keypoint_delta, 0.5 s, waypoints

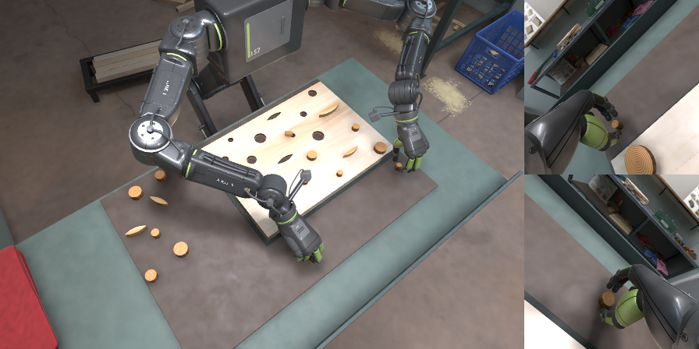R 115 897 308, 3 100 -2, 72 -3 -70, 40, tips 15 19 124, 24 74 125, 6 74 125, -10 40 66, -21 39 59. L 422 897 575, 1 100 -3, -44 3 90, 25, tips 15 -27 124, 24 -67 125, 6 -67 125, -10 -40 66, -21 -39 60. Base. Camera 937, 0 86 51, 100 0 0

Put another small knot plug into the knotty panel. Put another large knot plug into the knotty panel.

R500508500509500492491500508t499507500i500496501m500495500r500500501l500500501 L500508500503500494497500506t500499500i500500501m500507500r500500501l500500501 B501500500
